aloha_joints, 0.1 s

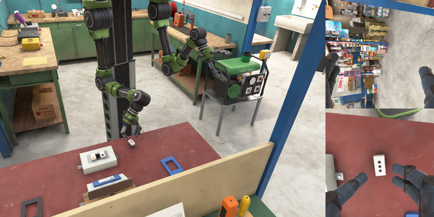R joints -3 -4 106 -41 -105 -90, 425 -274 82, 0 0 -100, 12 99 0, 39, tips 0 -28 146, 12 27 146, -12 27 147. L joints 0 16 134 0 -115 0, 621 220 451, 97 0 -26, -26 0 -97, 126, tips 0 75 145, 12 -74 147, -12 -74 147. Torso joints 769. Base. Camera 1279 -858 921, -61 59 -54, 67 74 4
[-0.004, 0.274, 2.346, -0.006, -2.008, 0.000, 1.00, 0.000, 0.075, 0.145, 0.012, -0.074, 0.147, -0.012, -0.074, 0.147, -0.047, -0.077, 1.851, -0.713, -1.834, -1.571, 0.31, 0.000, -0.028, 0.146, 0.012, 0.027, 0.146, -0.012, 0.027, 0.147, 0.769, 0.000, 0.000, 0.000]

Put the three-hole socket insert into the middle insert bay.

[-0.004, 0.273, 2.346, -0.006, -2.008, 0.000, 1.00, 0.000, 0.075, 0.145, 0.012, -0.074, 0.147, -0.012, -0.074, 0.147, -0.047, -0.080, 1.823, -0.708, -1.811, -1.550, 0.31, 0.000, -0.028, 0.146, 0.012, 0.027, 0.146, -0.012, 0.027, 0.147, 0.769, 0.000, 0.000, 0.000]
